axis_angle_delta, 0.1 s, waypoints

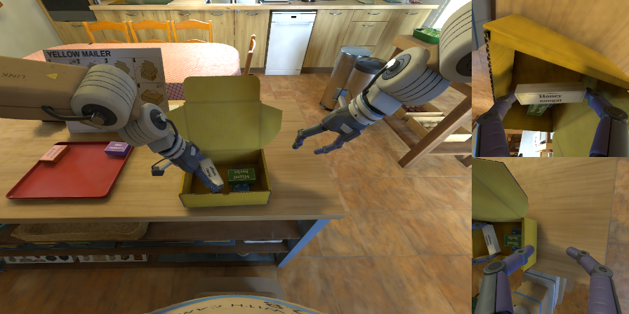R 437 -195 144, 24 34 -91, 4 -94 -34, 53, tips 0 -35 146, 0 34 147. L 414 79 64, 20 -38 -90, 89 46 0, 105, tips 0 62 146, 0 -60 146. Base. Head 0 48. Camera 104 -1 482, 67 0 -75, 0 -100 0

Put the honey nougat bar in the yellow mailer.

right position: 0.0 0.0 0.0; rotation: -0.79 -0.59 -0.18 0.7; gripper: 5.2; thumb: 0.0 0.0 0.0; index: 0.0 0.0 0.0
left position: 0.0 0.1 -4.0; rotation: -0.19 -0.10 0.98 0.9; gripper: 9.0; thumb: 0.0 -0.6 0.1; index: 0.0 0.9 0.2
base: 0.0 0.0 0.0
head: -0.2 -0.4
